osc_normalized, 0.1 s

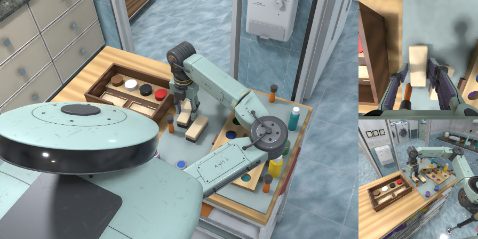R 651 113 45, 0 0 -100, 10 -100 0, 48. Base. Camera -87 -342 997, 55 36 -75, 48 -88 -8

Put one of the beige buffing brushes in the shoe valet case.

[0.000, 0.000, 0.000, 0.000, 0.000, 0.000, 0.87, 0.000, 0.000, 0.000]
